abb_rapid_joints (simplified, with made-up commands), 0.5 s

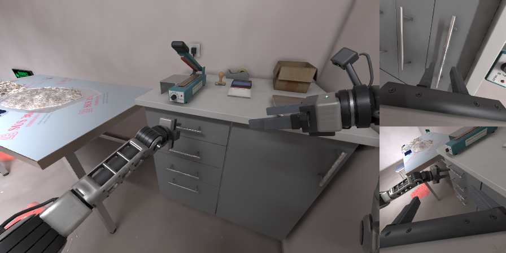R joints 1 45 59 144 -86 95 10, 322 -317 990, 80 41 -43, 40 -91 -11, 110. L joints 59 -8 -61 60 -152 34 110, 614 -199 811, 65 -64 -40, 28 -28 92, 35. Torso joints 255. Camera 122 -37 1149, 77 -35 -53, -41 -91 0
T_ROB_R: MoveAbsJ [1.3,44.8,59.1,143.8,-85.7,95.2,10.5], v10, fine, tool0;
T_ROB_R: g_MoveTo 110.0;
T_ROB_L: MoveAbsJ [58.9,-7.9,-61.4,59.6,-152.4,34.0,110.4], v10, fine, tool0;
T_ROB_L: g_MoveTo 35.2;
Set_torso [254.5];

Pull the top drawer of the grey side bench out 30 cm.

T_ROB_L: MoveAbsJ [67.6,-10.3,-76.0,49.1,-145.6,25.1,120.0], v150, fine, tool0;
